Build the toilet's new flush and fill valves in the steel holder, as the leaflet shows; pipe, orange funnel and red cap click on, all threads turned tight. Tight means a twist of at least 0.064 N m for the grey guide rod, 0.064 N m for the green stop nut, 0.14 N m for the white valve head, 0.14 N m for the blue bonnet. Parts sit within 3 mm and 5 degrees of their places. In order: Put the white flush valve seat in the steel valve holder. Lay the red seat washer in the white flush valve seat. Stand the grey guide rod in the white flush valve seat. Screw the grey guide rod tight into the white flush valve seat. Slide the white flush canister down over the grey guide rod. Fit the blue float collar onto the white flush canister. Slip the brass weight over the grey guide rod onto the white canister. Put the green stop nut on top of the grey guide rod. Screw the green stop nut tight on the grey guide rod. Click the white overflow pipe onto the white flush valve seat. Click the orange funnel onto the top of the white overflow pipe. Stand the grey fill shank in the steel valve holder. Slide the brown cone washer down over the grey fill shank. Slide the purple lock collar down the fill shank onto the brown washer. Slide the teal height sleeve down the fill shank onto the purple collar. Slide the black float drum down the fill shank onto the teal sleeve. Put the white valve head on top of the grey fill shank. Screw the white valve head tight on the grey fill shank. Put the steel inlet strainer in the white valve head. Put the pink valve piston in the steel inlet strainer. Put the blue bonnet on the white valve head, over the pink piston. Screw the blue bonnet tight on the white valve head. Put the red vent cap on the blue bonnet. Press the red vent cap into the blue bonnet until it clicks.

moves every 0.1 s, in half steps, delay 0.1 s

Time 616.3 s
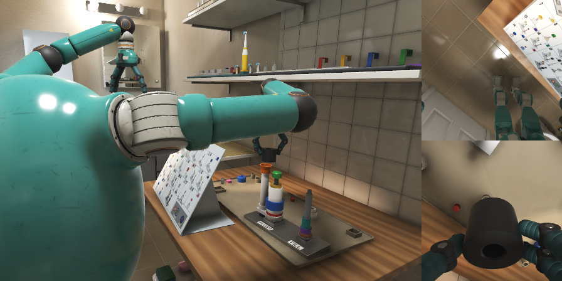C512 R554555490507598521405500532046t500469645i512533647m488531646e550512404 L416504519501600500593499464126t500575645i512426647m488426647e358479487

R516466409487518505500
R515472406487518505500
R512482403486518507500
R511490400488516508500
R509500399489514506500
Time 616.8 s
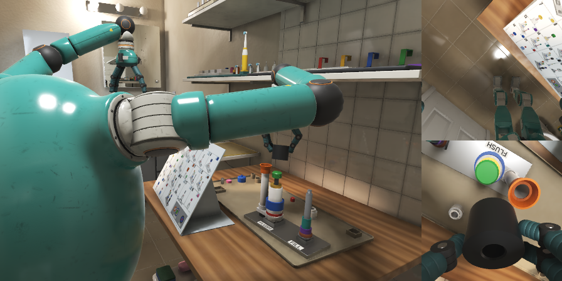C512 R558549460504600507412500548046t500469645i512533647m488531646e555506385 L416504520501600500593499464126t500575645i512426647m488426647e358480487

R505510402489514506500
R504518410491512507500
R501524422491510505500
R501520448494506504500
R500508480
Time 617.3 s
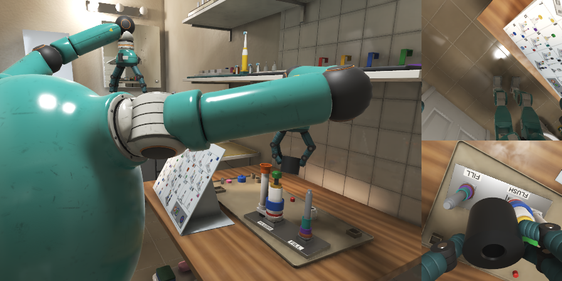C512 R559554440500600500417500556046t500469645i512533647m488531646e555501366 L416504519501600500593499464126t500575645i512426647m488426647e358480487

hold
R499500502
hold
R505502493503500497500
R513506484510500491500
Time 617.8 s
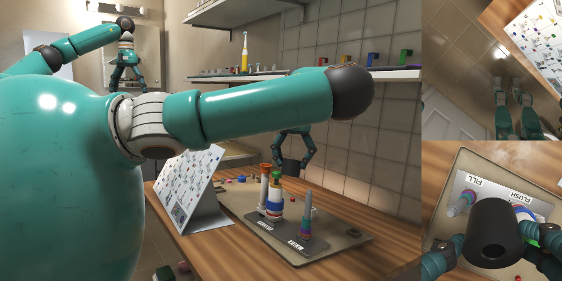C512 R559554440500600501417500556046t500469645i512533647m488531646e555501364 L416504520501600500593499464126t500575645i512426647m488426647e358480487

R522510475519500486500
R528514464526500485500
R533516460529498482500
R533516460529498482500
R523518471522500485500
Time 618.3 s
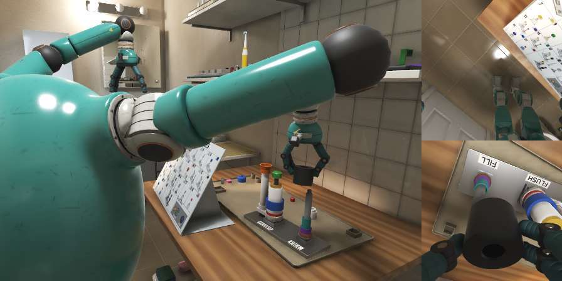C512 R568558430517595526417499556046t500469645i512533647m488531646e545487345 L416504519501600500593499464126t500575645i512426647m488426647e358480487

R513522486512500492500
R504524495
R502526501
R502538501
R500556500
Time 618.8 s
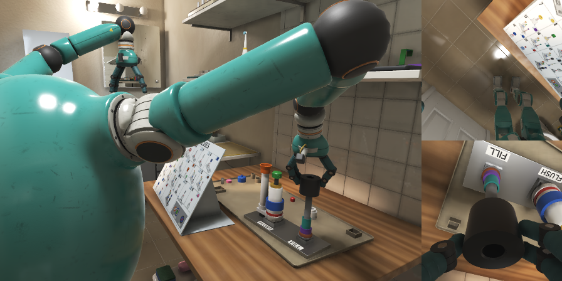C512 R569567430519594529417499556046t500469645i512533647m488531646e544485343 L416504519501600500593499464126t500575645i512426647m488426647e358480487

R500568500
R500572500
R500556500
R500532500
R500512500
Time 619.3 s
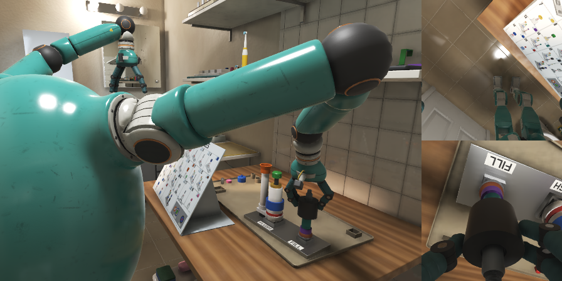C512 R569581430518594529417499556046t500469645i512533647m488531646e548491347 L416504519501600500593499464126t500575645i512426647m488426647e358480487

hold
R500500500
hold
Rt500511498m500492499
Rt500505499i500495499m500496499
R500496500t500499500i500501500m500501500
R500494500t500499500i500502500m500502500
R500490500t500498500i500503500m500503500
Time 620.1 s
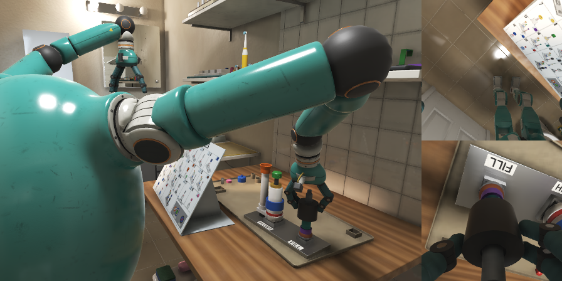C512 R569581430519594529417499556049t500467646i512534647m488533646e548491347 L416504519501600500593499464126t500575645i512426647m488426647e358480487

R499478502t500497500i500504500m500504500
R500464504t500492500i500507500m500507500
R507462518499510502500i500504500m500505500
R517468542497526503500
R528484562492542508500
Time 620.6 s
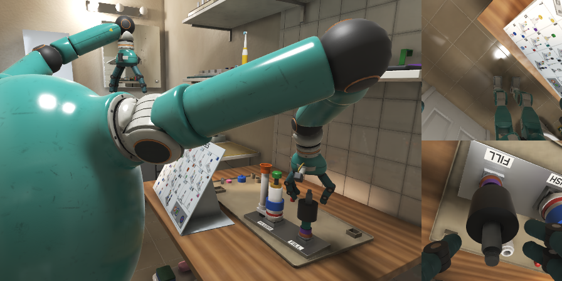C512 R570574433519594528420499561062t500460646i512540647m488539646e549492349 L416504519501600500593499464126t500575645i512426647m488426647e358480487

R539498576489556510500m500501500e544578591
R543514577488564512500e535578611
R542526575492568514500
R542530568494568515500
R538548562494566515500
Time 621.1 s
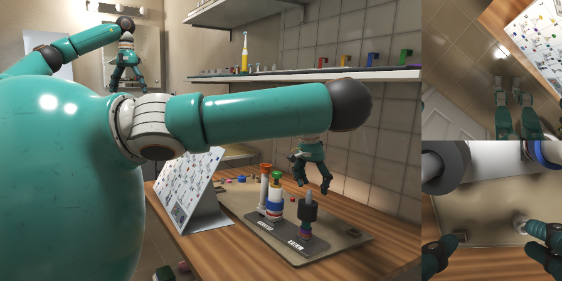C512 R581577454515599506471499596064t500459646i512540647m488540646e557512377 L416504519501600500593499464126t500575645i512426647m488426647e358479487

R536554563498564514500
R534558558500560515500
R528562551501554513500
R519562547502548510500
R511554535504536506500
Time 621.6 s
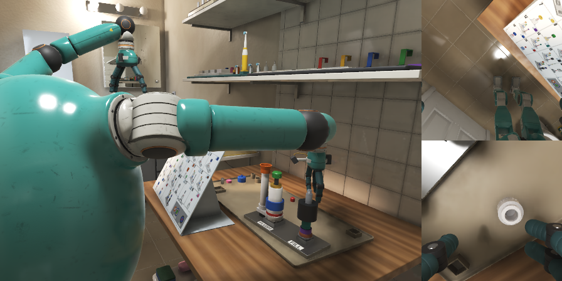C512 R588591468502600499521500598064t500459646i512540647m488540646e549526406 L416504519501600500593499464126t500575645i512426647m488426647e358479487

R505530518501518503500
hold
R503500499
hold
hold
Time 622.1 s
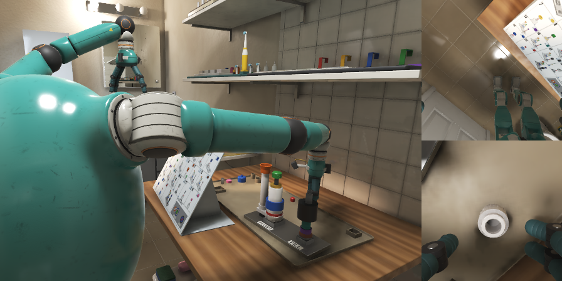C512 R589597472500600500533501594064t500459646i512540647m488540646e546529411 L416504519501600500593499464126t500575645i512426647m488426647e358479487

hold
R499512502t500503500i500497500m500498500
R497524503t500505500i500495500m500495500
R497536503t500505500
R499542502t500505500i500495500m500495500
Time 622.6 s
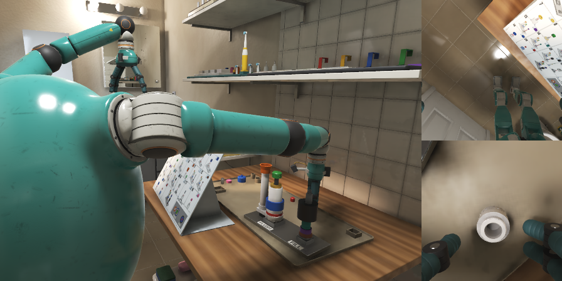C512 R588603472500600500533500594055t500463646i512536647m488536646e545531413 L416504519501600500593499464126t500575645i512426647m488426647e358479487

R498540499t500502500i500499500m500499500
R500530500t500505499i500496499m500496500
R500514500t500502500i500498500m500499500
R500504500t500506499i500495499m500496499
Rt500499500i500499500m500499500
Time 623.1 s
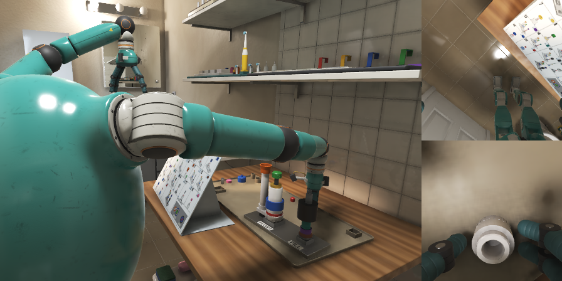C512 R588608472500600500533500594047t500468645i512532646m488533646e543534415 L416504519501600500593499464126t500575645i512426647m488426647e358479487

Rt500499500
Rt500503501i500497501m500497501
Ri500496500m500496500
Rt500505500i500495500m500495500
Rt500506500i500495500m500495500
Rt500506500i500495500m500495500
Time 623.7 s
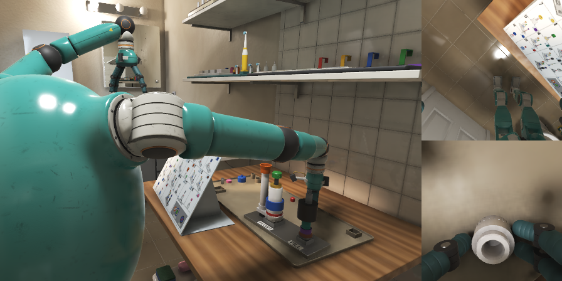C512 R588608472500600500533500594035t500474646i512526647m488526647e543535415 L416504519501600500593499464126t500575645i512426647m488426647e358479487

Rt500505500i500495500m500495500
Rt500500499i500499500m500495500
Rm500499500
Rt500507498i500495499m500497499
Rt500513497i500492498m500495498
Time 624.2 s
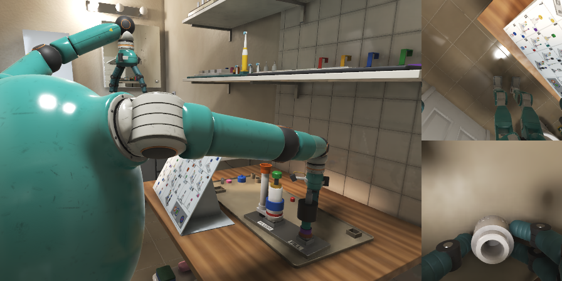C512 R588608472500600500533500594031t500476645i512525647m488523647e543535415 L416504519501600500593499464126t500575645i512426647m488426647e358479487

Rt500516495i500489496m500491497
R500496500t500514496
R500490500502498501500i500488497
R497478492502490501500
R491466481500476500500
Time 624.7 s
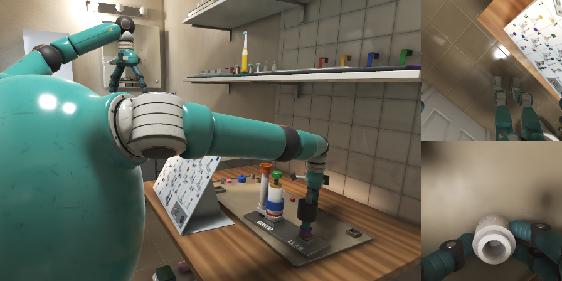C512 R588605472500600500530500596029t500477645i512525647m488523646e545533411 L416504520501600500593499464126t500575645i512426647m488426647e358479487

R486450468500458500500e542464429
R480440461500442500500
R480438456497436501500
R481440459499434502500
R481438463499432502500
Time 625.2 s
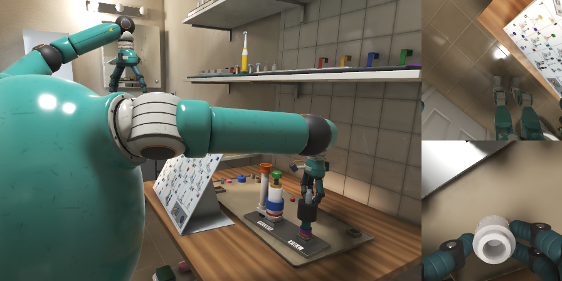C512 R583588460501600501471500596029t500477645i512525647m488523646e554523392 L416504519501600500593499464126t500575645i512426647m488426647e358479487

R481440463499432502500
R481442463499434502500
R482444462497434501500
R483446464497434501500
R483448464499434502500
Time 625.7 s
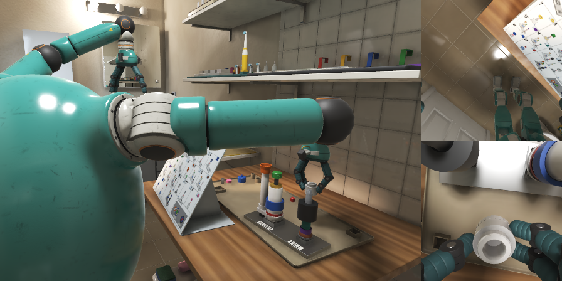C512 R578574451501600500424500565029t500477645i512525647m488523646e557514379 L416504519501600500593499464126t500575645i512426647m488426647e358479487

R483452464499434502500e499462458
R481456463499432502500
R481460463499432502500
R482466462497434501500
R482474462497434501500
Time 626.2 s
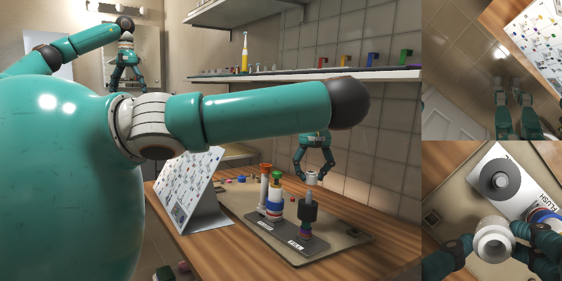C512 R573562440500600500400500500029t500477645i512525647m488523646e556505367 L416504519501600500593499464126t500575645i512426647m488426647e358479487

R481484459499434502500
R481500459500438500500
R480514461500446500500
R489514476499466502500
R497506492
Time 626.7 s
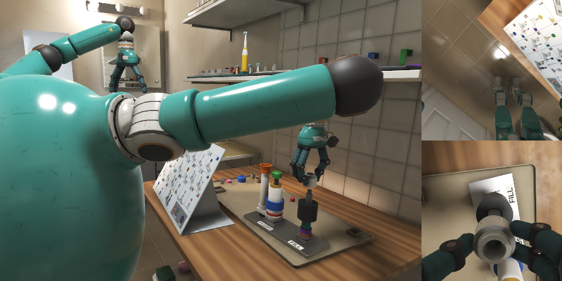C512 R569563431500600500410500457029t500477645i512525647m488523646e553498357 L416504519501600500593499464126t500575645i512426647m488426647e358479487

hold
hold
R502502501
R502508501502500501500
R503514503
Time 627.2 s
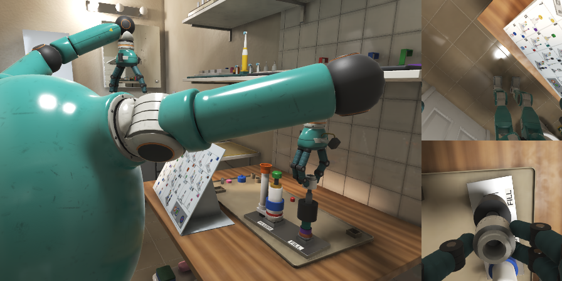C512 R569564431500600501410500456029t500477645i512525647m488523646e553499357 L416504519501600500593499464126t500575645i512426647m488426647e358479487

R504514502501500503500
R502512501
R500508500
hold
hold
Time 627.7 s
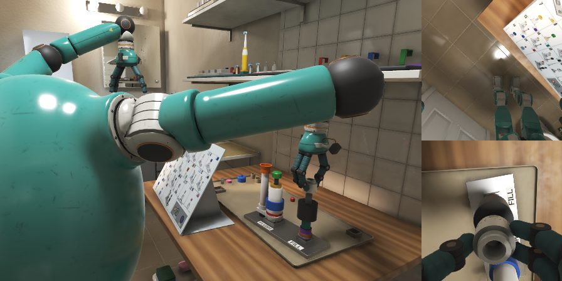C512 R569566431499600501410499456029t500477645i512525647m488523646e553499357 L416504519501600500593499464126t500575645i512426647m488426647e358479487

hold
R500502500500524500500
R500502500500552500500
R503504499500578500500
R503504499500598500500
R501502498500606500500
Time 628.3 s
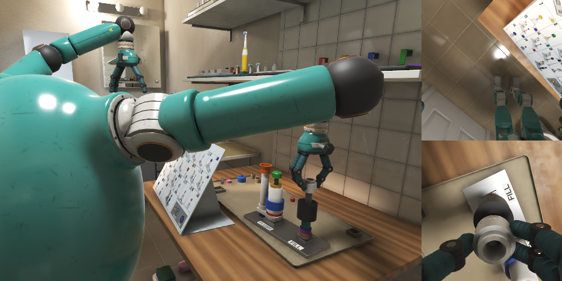C512 R569566431499600502400499509029t500477645i512524647m488523646e553499357 L416504519501600500593499464126t500575645i512426647m488426647e358479487

R501502498500608500500
R501504498500608500500
R501504498500608500500
R499502497499608502500
R499502497499608502500
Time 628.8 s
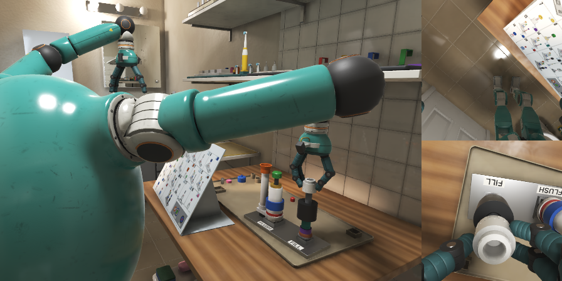C512 R569566431499600501454498589029t500477645i512524647m488523646e553499357 L416504519501600500593499464126t500575645i512426647m488426647e358479487

R501504498500610500500
R498504499500608500500
R498502499500608500500
R498502499500608500500
R498504499500608500500
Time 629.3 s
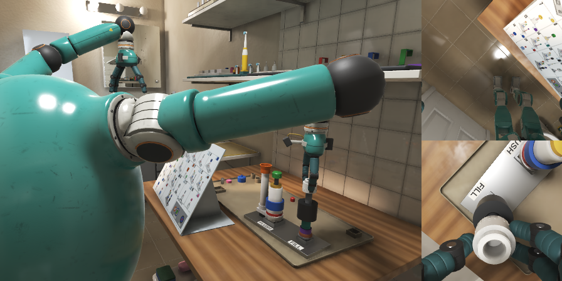C512 R569566430499600501543499590029t500477645i512524647m488523646e553499357 L416504519501600500593499464126t500575645i512426647m488426647e358479487

R498502499502608501500e498492499
R499502502502608501500
R499502502500606500500
R499504502499606502500
R499502502500606500500
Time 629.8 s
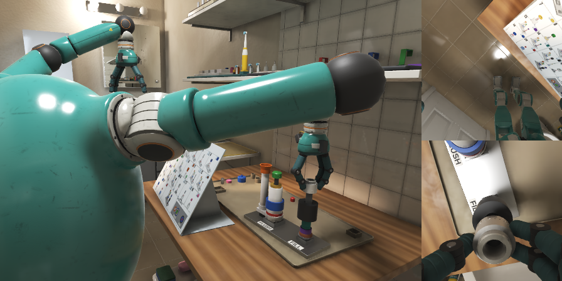C512 R569566430499600501600501502029t500477645i512524647m488523646e553498357 L416504519501600500593499464126t500575645i512426647m488426647e358479487

R499502502500608500500
R499502502500608500500
R499502502500606500500
R499502502500606500500
R501502503500608500500
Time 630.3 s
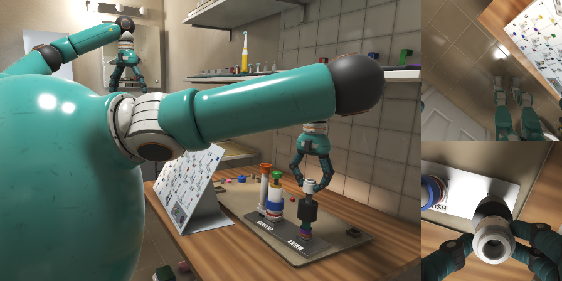C512 R568566431499600501554502416029t500477645i512524647m488523646e553499357 L416504519501600500593499464126t500575645i512426647m488426647e358479487

R501502503500600500500
R501502503500562500500
hold
Rt500512497i500487496
R500502500502500501500
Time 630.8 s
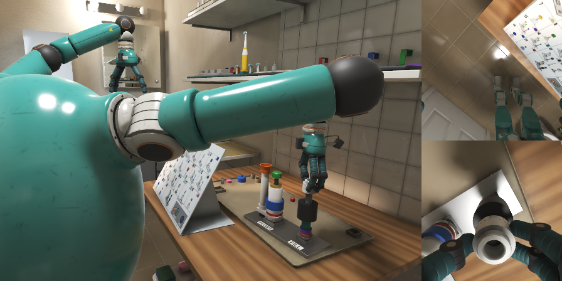C512 R568566431499600501509501400029t500477645i512524647m488523646e553499357 L416504519501600500593499464126t500575645i512426647m488426647e358479487

hold
hold
R502502501500496500500t500510497i500491497m500493498
R502502501500492500500t500503499i500497499m500498499
R500502500500482500500t500499500i500501500m500501500
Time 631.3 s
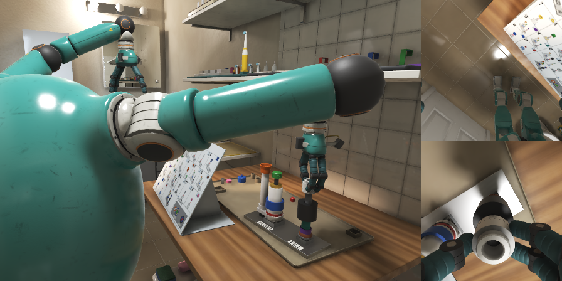C512 R568566431499600502510502401030t500477646i512524646m488523646e553499357 L416504519501600500593499464126t500575645i512426647m488426647e358479487

R500502500500468500500t500498500i500502500m500502500
R501502498500436500500t500497500i500503500m500503500
R501502498500404500500t500496500i500504500m500505500
R501500498498392499500t500494500i500505500m500505501e499494502
R499500497499390497500t500496500i500502500
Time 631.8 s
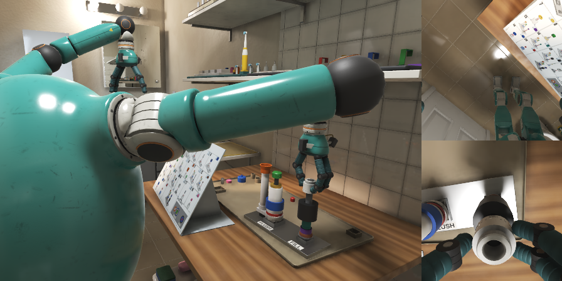C512 R568567431499600501563502422039t500472646i512528647m488527646e553499357 L416504519501600500593499464126t500575645i512426647m488426647e358479487

R500498500501388498500
R501502498498388499500
R501500498497390501500
R501500498497390501500
R503500499498388499500
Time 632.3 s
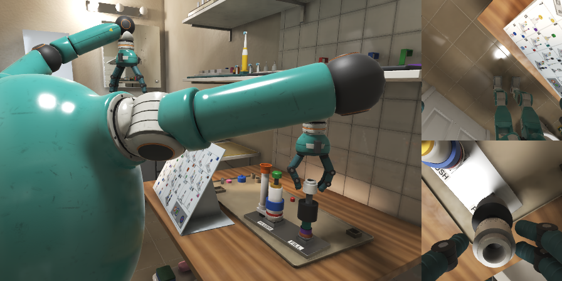C512 R569567430500600500596500526044t500469646i512530647m488529647e553498357 L416504519501600500593499464126t500575645i512426647m488426647e358479487

R503500499498390499500
R500500500497390501500
R502500501499388502500
R502500501499390502500
R502500501497390501500
